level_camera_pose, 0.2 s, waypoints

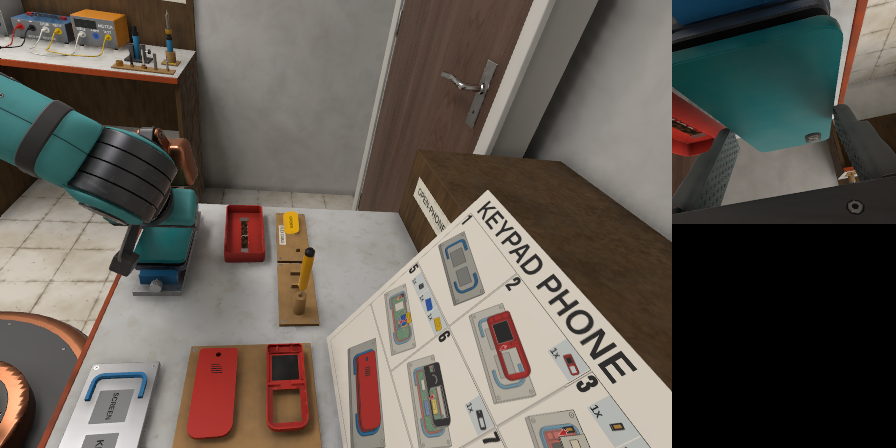R -219 390 501, -11 75 65, -99 -1 -16, 74. Camera 450, 9 57 82, 99 -15 0
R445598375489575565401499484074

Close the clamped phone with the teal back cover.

R445600376489575565401499484064
